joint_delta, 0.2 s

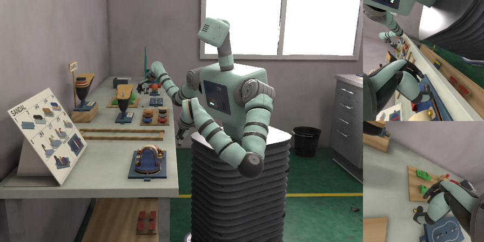R joints 1 53 90 75 67 -113 28, 151 -814 91, 9 6 -99, 44 -90 -1, 13, tips 14 21 91, 14 58 92, 5 37 62. L joints 40 42 -20 135 115 -107 -17, 364 89 69, 30 -15 -94, 46 89 0, 11, tips 15 -23 90, 14 -56 92, 5 -37 62. Torso joints 166. Base. Camera 1001 1307 548, -45 -85 -27, -88 47 1

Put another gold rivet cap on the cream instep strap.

R491508490412418624453501t500500500i500501500m500500500 L500500500500500500500501t500501500i500500499m500500500 B500500500
